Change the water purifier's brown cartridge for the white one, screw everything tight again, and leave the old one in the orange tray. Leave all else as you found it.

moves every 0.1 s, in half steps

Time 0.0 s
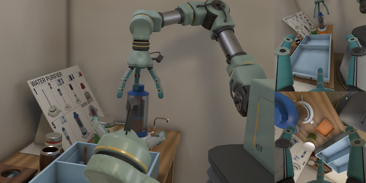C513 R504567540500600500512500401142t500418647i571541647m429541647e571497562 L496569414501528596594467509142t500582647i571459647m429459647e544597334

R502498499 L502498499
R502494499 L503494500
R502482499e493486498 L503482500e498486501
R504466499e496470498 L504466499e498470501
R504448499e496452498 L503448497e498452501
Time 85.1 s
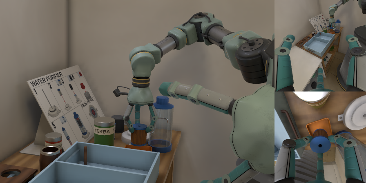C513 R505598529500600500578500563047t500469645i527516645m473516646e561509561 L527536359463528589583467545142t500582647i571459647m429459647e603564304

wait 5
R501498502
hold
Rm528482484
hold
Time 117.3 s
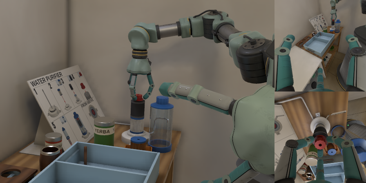C513 R504578571500600500565500424040t500473647i524514647m476514646e573507563 L527536358463528589583467545142t500582647i571459647m429459647e603564304

R504496499500360500500e495488497
R503496500500360500500
R503496500500360500500
R503496500500358500500e495492497
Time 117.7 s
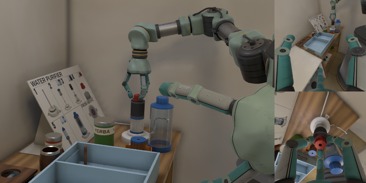C513 R504578571500600500600500492040t500473647i524514647m476514646e572504562 L527536358463528589583467545142t500582647i571459647m429459647e603564304

R502496499500358500500
R502496499498358501500
R502496499500360500500
R503498500500360500500e496494498
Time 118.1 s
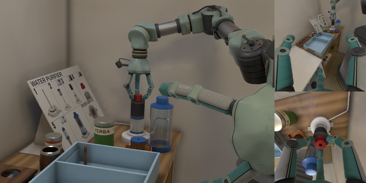C513 R504578571500600500576500566040t500473647i524514647m476514646e572502561 L527536358463528589583467545142t500582647i571459647m429459647e603564304

R503498500501360502500
R503498500498360501500
R503496500500360500500
R503496500500360500500e493496498
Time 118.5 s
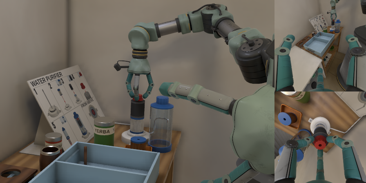C513 R504578572500600500507500600040t500473647i524514647m476514646e571501561 L527536358463528589583467545142t500582647i571459647m429459647e603564304

R502496499500358500500
R502498499500358500500
R502498499500366500500t500505500i496497500m502499501e493498498
R503496500500404500500t500512500i489493500m509495501
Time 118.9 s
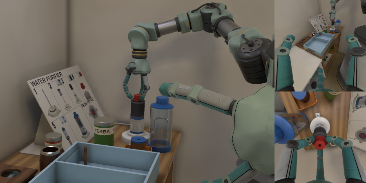C513 R503578571500600500435500576036t500475647i522513647m476514647e571500561 L527536358463528589583467545142t500582647i571459647m429459647e603564304

Rt500512500m510494501
Rt500501500i494497500m510494500
R503498500t500504498i497498498m503498498
Rt500512494i487492492m513493492
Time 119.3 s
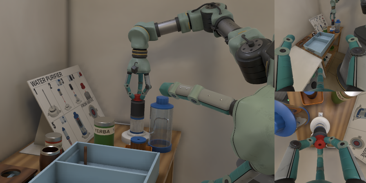C513 R503578572500600500425500566026t500479648i518510648m481511648e571500561 L527536358463528589583467545142t500582647i571459647m429459647e603564304

Rt500520491i478488486m520489487
Rt500523488i473485482m526485483
Rt500525486i470483479m529483480
R503498500500524500500m530483480
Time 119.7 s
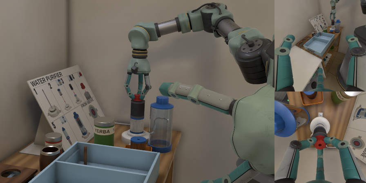C513 R503578571500600500425500566025t500480647i517510647m481511647e571500561 L527536358463528589583467545142t500582647i571459647m429459647e603564304

R503498500500566500500t500525486m530483479
R502498499500606500500i469483478e497508503
R502498499500630500500
R502498499499638498500
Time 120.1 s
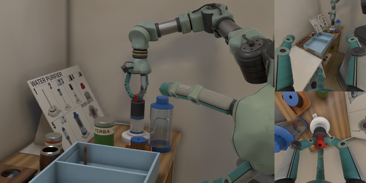C513 R504578572499600500472500596025t500480647i518509647m482512647e571501561 L527536358463528589583467545142t500582647i571459647m429459647e603564304

R502498499499640498500
R502498499499640498500e497510503
R502498499500640500500
R502498499498640501500
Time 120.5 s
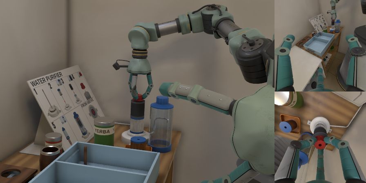C513 R504578572500600501548499588025t500481647i518509647m482512647e571502561 L527536358463528589583467545142t500582647i571459647m429459647e603564304

R502498499498640501500e500512503
R500498500498640501500
R500498500498642501500
R500498500498642501500e501516504
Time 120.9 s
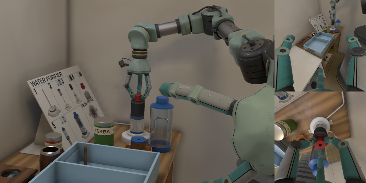C513 R504578571500600501596500528025t500481647i518510647m482512647e571503562 L527536358463528589583467545142t500582647i571459647m429459647e603564304

R500498500500642503500
R500498500500640503500
R501498502500640503500t500525486i468482477m530481478
R503498500500640503500e501516504
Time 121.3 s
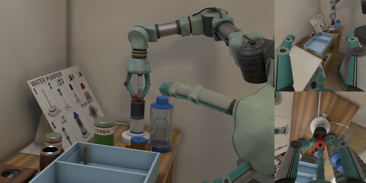C513 R504578571501600500588500452025t500481647i518510648m482513647e572505562 L527536358463528589583467545142t500582647i571459647m429459647e603564304

R503498500500640503500
R503498500501642502500
R503498500501642502500e501518504
R503498500501642502500
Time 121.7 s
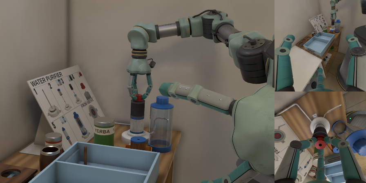C513 R504578571501600500528500404025t500481647i518509648m482513647e572507563 L527536358463528589583467545142t500582647i571459647m429459647e603564304

R503498500501640502500
R503498500501640502500e501520504
R503498500501640502500
R502498499501640502500
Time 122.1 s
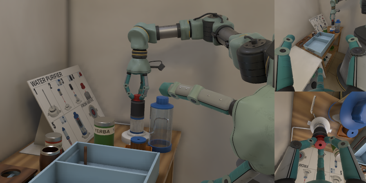C513 R504578572501600499452500413025t500481647i518509648m482512647e573510563 L527536358463528589583467545142t500582647i571459647m429459647e603564304

R502498499501640502500e498520504
R502498499502640499500
R502498499502642499500
R502498499502642499500e495524504
